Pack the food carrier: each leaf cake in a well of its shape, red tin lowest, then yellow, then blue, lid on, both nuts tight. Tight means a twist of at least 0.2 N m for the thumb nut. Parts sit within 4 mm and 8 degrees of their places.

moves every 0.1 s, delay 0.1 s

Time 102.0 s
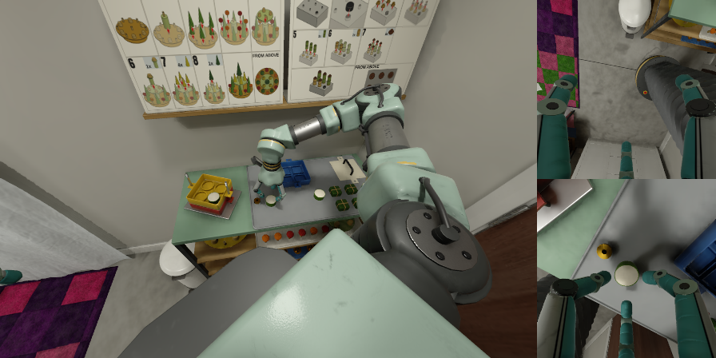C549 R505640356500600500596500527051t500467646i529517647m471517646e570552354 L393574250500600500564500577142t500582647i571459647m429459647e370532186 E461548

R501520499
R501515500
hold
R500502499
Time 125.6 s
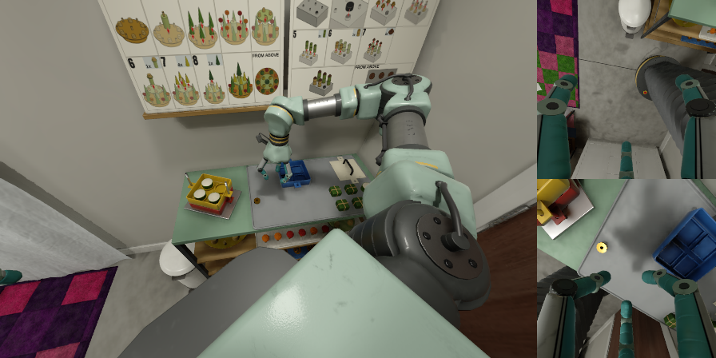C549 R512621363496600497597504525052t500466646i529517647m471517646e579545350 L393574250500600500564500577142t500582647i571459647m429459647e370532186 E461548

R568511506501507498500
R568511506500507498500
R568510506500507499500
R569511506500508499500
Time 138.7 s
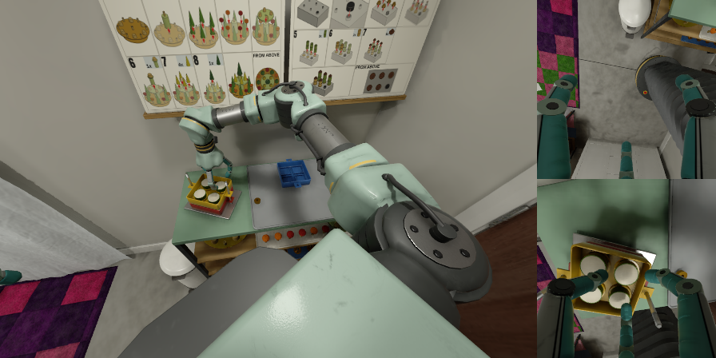C549 R454627365503600503587498450060t500463647i533519646m466520647e520551355 L393574250500600500564500577142t500582647i571459647m429459647e370532186 E461548

R501498500m502499500
hold
hold
hold
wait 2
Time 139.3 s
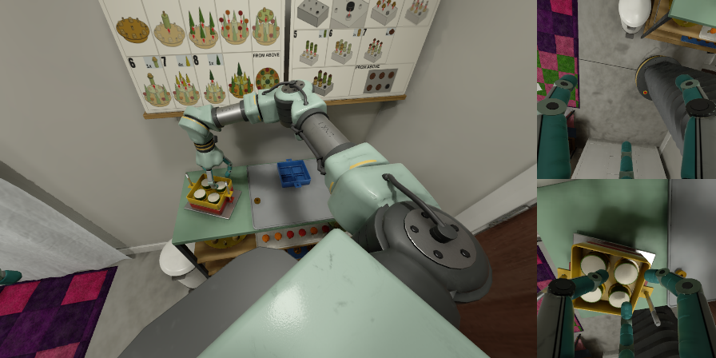C549 R454626365503600503586498450058t500463647i532518646m468519647e520550355 L393574250500600500564500577142t500582647i571459647m429459647e370532186 E461548

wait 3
R505491500t500493500i506504500m493504500
R510480502501502501500t500484500i514508500m486508500
R519465505502504501500t500481500i516510500m483509500
R528456507503506502500m488507500
R542465511505509502500
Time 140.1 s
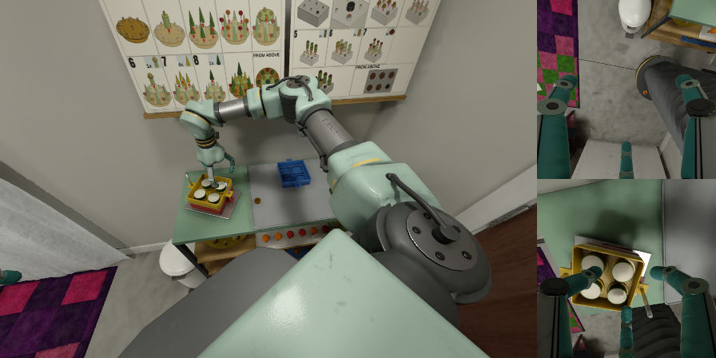C549 R457621365503600504586499448083t500449647i543524647m457525647e524547356 L393574250500600500564500577142t500582647i571459647m429459647e370532186 E461548

R554482513506512502500
R561502516507514503500
R562513516507514503500
R562520516507514504500
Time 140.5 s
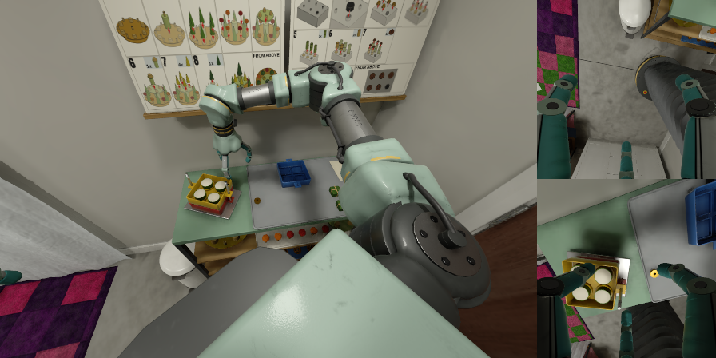C549 R472613370501599510578506438097t500443647i549528646m451528647e542542358 L393574250500600500564500577142t500582647i571459647m429459647e370532186 E461548

R562521516507514504500
R562521516507514504500
R561520516507513504500
R561521515507513505500
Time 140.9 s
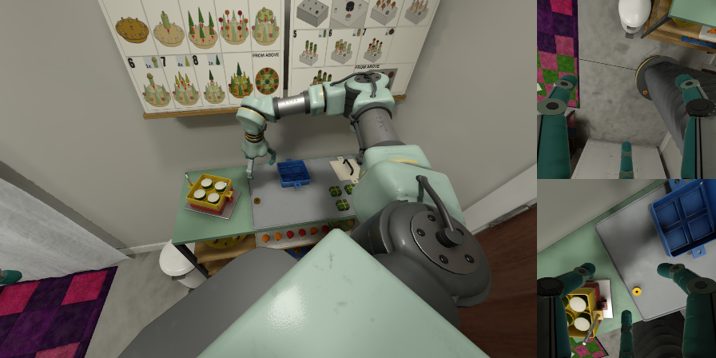C549 R494620376498598519566515426097t500443647i549528646m451528647e563547355 L393574250500600500564500577142t500582647i571459647m429459647e370532186 E461548

R561520515507513505500
R559520514507513505500
R554518513506512505500
R546515511505510505500
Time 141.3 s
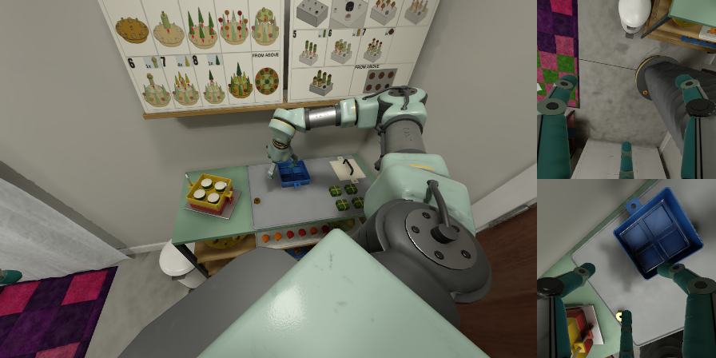C549 R514628382496596527552525419097t500443647i549528646m451528647e583552349 L393574250500600500564500577142t500582647i571459647m429459647e370532186 E461548

R537511509504508504500
R526507506503506503500
R517504504502504502500
R509502502
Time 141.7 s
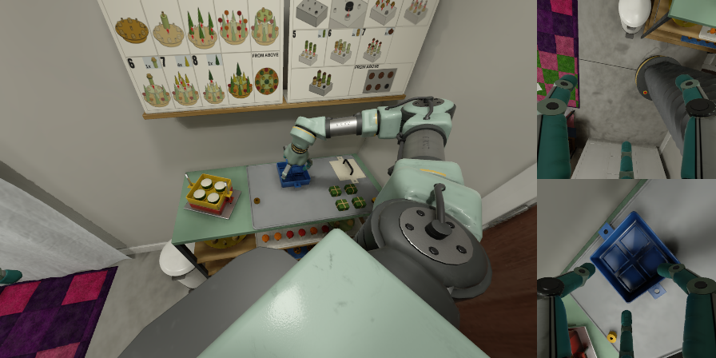C549 R527633386494595532543531415097t500443647i549528646m451528647e594555342 L392574250500600500564500577142t500582647i571459647m429459647e369532186 E461548

R504500500501501500500
hold
hold
hold
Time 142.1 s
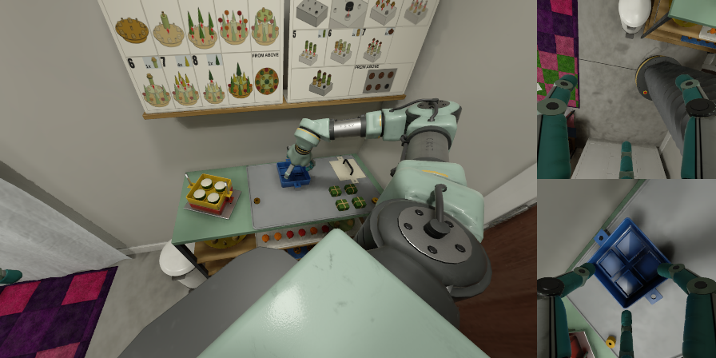C549 R531634387494594534540533415097t500443647i549528646m451528647e595555341 L392574250500600500564500577142t500582647i571459647m429459647e369532186 E461548

R500498499
hold
R499498499
R498498499
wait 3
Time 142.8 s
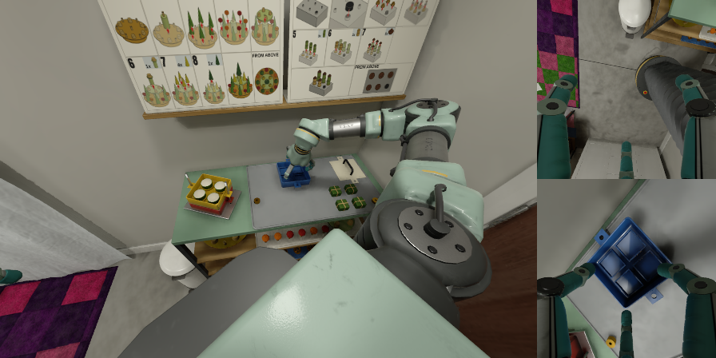C549 R530634387494594534540533415097t500443647i549528646m451528647e595555341 L392574250500600500564500577142t500582647i571459647m429459647e370532186 E461548

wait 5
R500503502498500500500e494497505
R499508505495500499500
R498516510490500498500
R498523513486500497500
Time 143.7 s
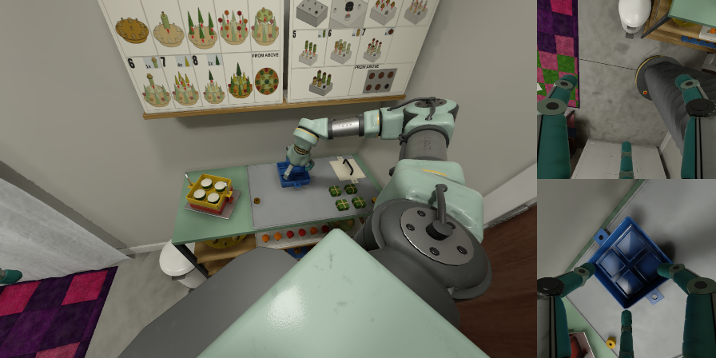C549 R530635388494595532540531414097t500443647i549528646m451528647e594554342 L392574250500600500564500577142t500582647i571459647m429459647e369532186 E461548

R499527511483500497500
R499525508483500497500
R500518504486500498500
R500511502491500499500t500497500i503502500m496502500
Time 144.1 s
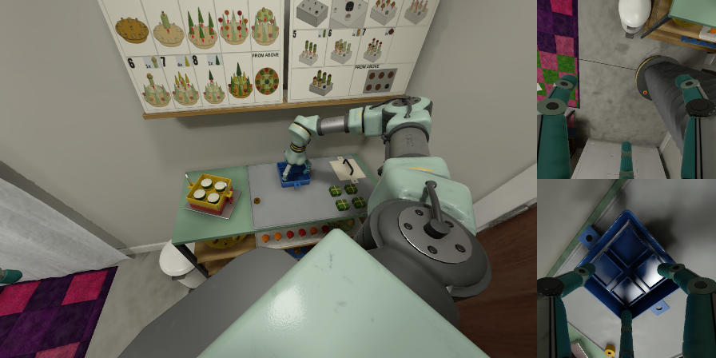C549 R530644391498599513541513410097t500443647i549528646m451528647e584556347 L392574250500600500564500577142t500582647i571459647m429459647e370532186 E461548

R500506500495500500500t500488500i511506500m489506500
Rt500483500i515509500m485509500
R500501498i513508500
Ri514508499m488506499
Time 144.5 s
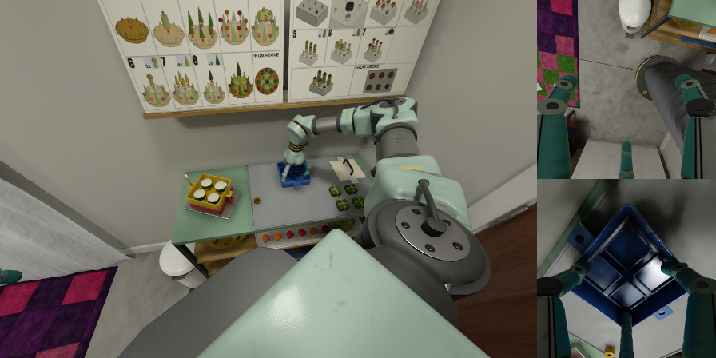C549 R529647392499600505541505409110t500436648i554531647m446532648e580558349 L393574250500600500564500577142t500582647i571459647m429459647e370532186 E461548

Rt500485497i515509497m486507497
R501502499t500483496i516510496m484508496
Rt500482495i517511494m483509494
Rt500479494i519512493m481510493
Rt500477494i520512492m479511493
Rt500477493i522513491m477512492
Rt500476493i523515490m475513491
R501500499502500500500i525516489m474515490
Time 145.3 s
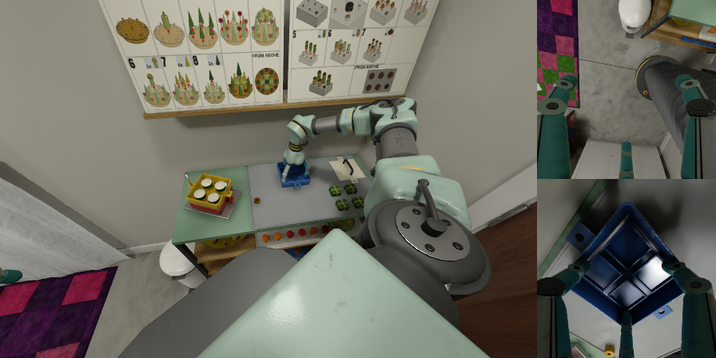C549 R529647392499600504541504409112t500435648i556532650m445532650e580558350 L392574250500600500564500577142t500582647i571459647m429459647e370532186 E461548

R501495498505500500500t500475492i526517488m472515488
R502486494509500501500t500474492i528517487m471516487
R503472488515501502500t500473491i530518485m470517486
R497460479516498503500i532517484m468519484
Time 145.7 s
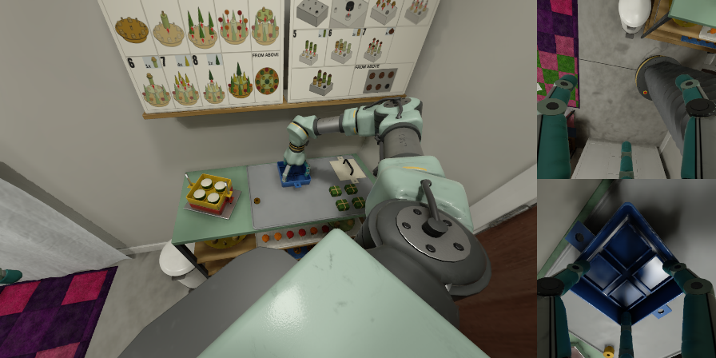C549 R530645391499599510542510410113t500435648i556534650m445531650e582557348 L393574250500600500564500577142t500582647i571459647m429459647e370532186 E461548

R485456472512493501500t500473491i533517483m466520483
R470459468506488499500i534518483m464521482
R457465469501483497500t500472491i536518482m462521481
R449469471498480496500i537519481m461522479e465485519 Le500499502
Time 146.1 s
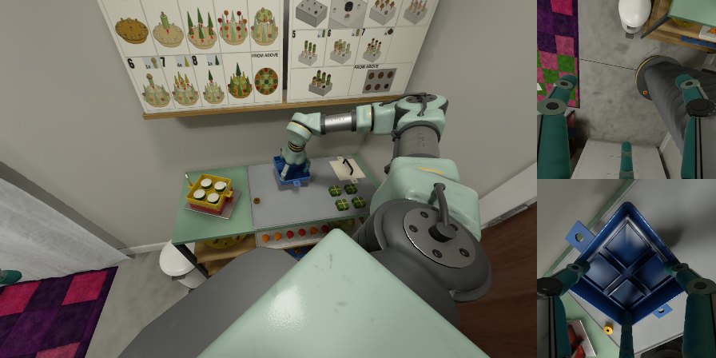C549 R523631383496597523549522416113t500435647i556534648m445532650e589553345 L392573250500600500564500577142t500582647i571459647m429459647e369532186 E461548

R446470473496479495500i539519480m459522478
R445470474496478495500t500471491i540519479m458523476
R445469474496478495500i541520478m457524475
R444469475496478496500t500470490i542520476
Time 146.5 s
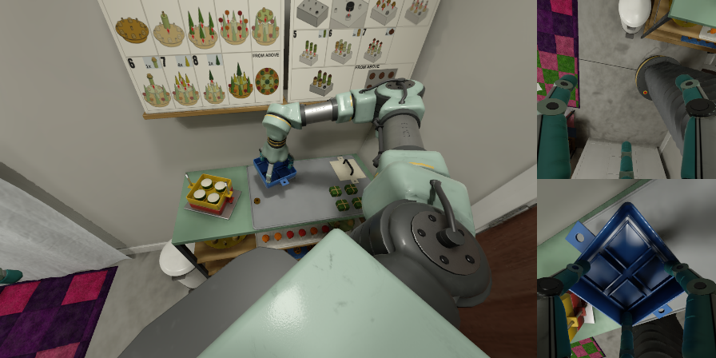C549 R505622373496598518570516430114t500436648i556535648m445533650e577548351 L393574250500600500564500577142t500582647i571459647m429459647e370532186 E461548

R443469477496478497500i543520475m456523474
R443471479496478497500i544520475m455523474
R443473481496478497500t500469490
R443478482496477497500
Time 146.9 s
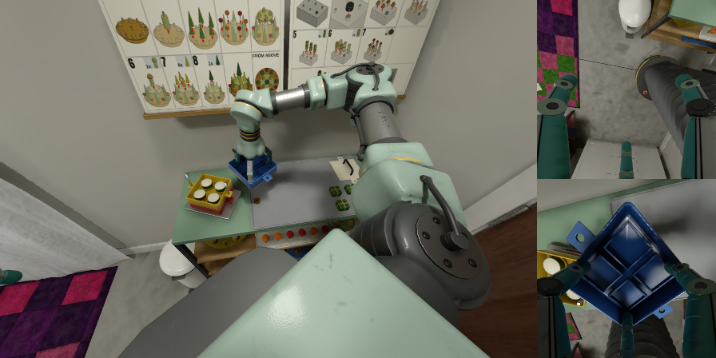C549 R485612365497599512587509451114t500436647i557535648m445534650e559542356 L393574250500600500564500577142t500582647i571459647m429459647e370532186 E461548

R443485484496477498500i544519475m454522474
R443490486496478499500t500468489
R443493487496478499500i545519475
R445496489496479499500
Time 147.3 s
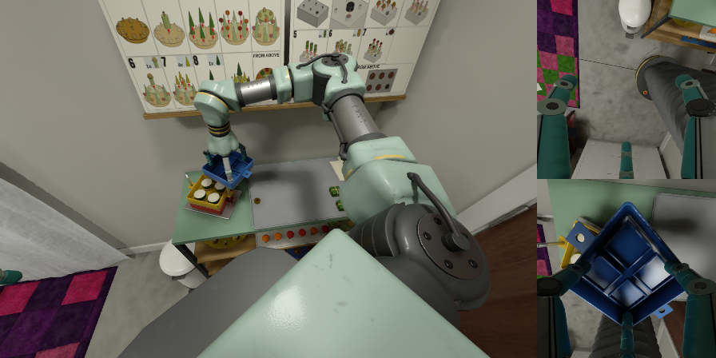C549 R465607360497600506597504476114t500436647i557535648m445534650e539537357 L393574250500600500564500577142t500582647i571459647m429459647e370532186 E461548

R448500490496480499500t500467489i545518475m454521474
R458508493497484500500i545518474m454521473
R475518496499490501500
R490524498500495501500
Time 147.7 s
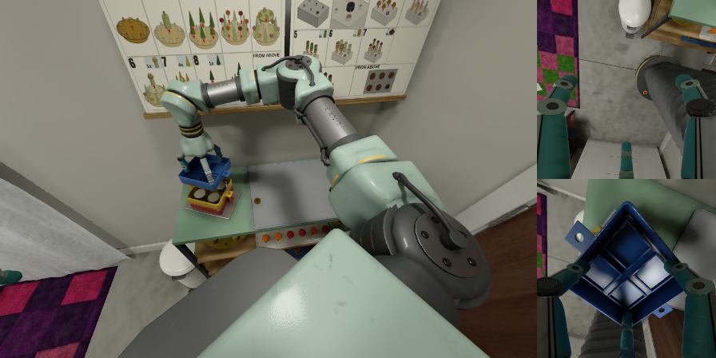C549 R448609357498600501600502498114t500435647i557534649m445533650e521538354 L393574250500600500564500577142t500582647i571459647m429459647e370532186 E461548

R499521500t500468489m453521473
R502513500
R502505500
Ri545519474
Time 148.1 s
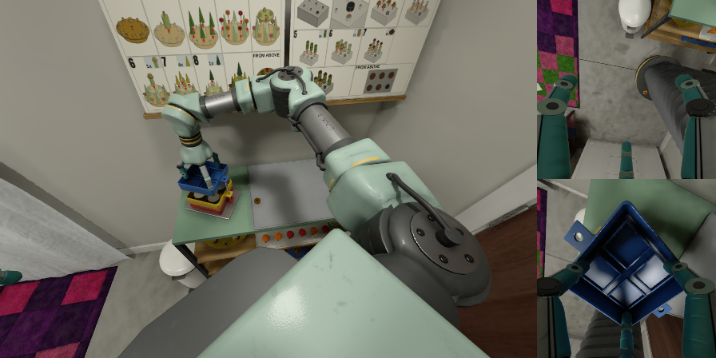C549 R446616357497600501600503501114t500435647i557534649m445532650e517543354 L393574250500600500564500577142t500582647i571459647m429459647e370532185 E461548

hold
hold
Rm453521473
hold
Ri546519474
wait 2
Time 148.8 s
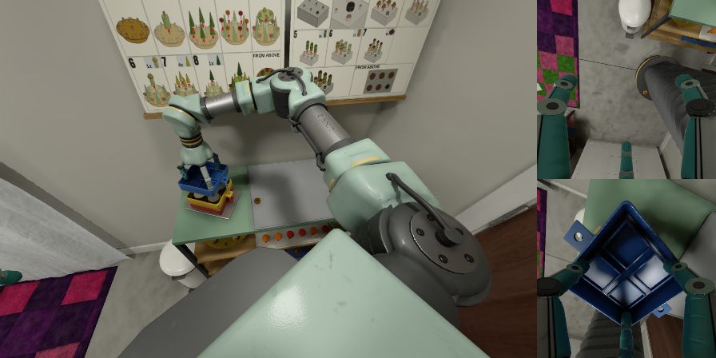C549 R446616357497600501600503501114t500434647i557533649m445532650e517543354 L393574250500600500564500577142t500582647i571459647m429459647e370532186 E461548

Rt500468488
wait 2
R502500498501500500500t500469489i546519474
R503502498502500500500
R503504498
R502505499502500500500t500470489
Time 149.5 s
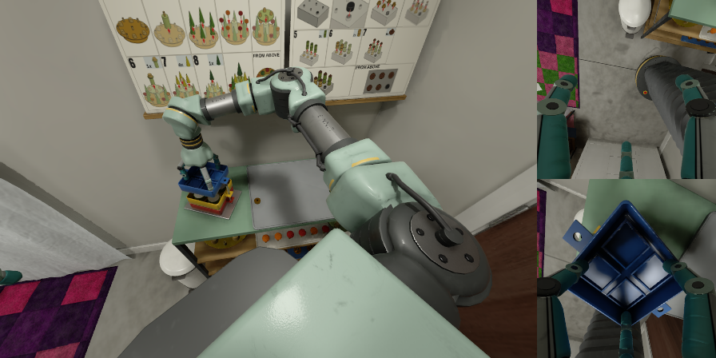C549 R447617356497600502600503501114t500434647i557533649m445531650e517543354 L393574250500600500564500577142t500582647i571459647m429459647e370532186 E461548

R502505499
R501505499t500470490
R501505499t500471490m453523473
R501505499t500472491
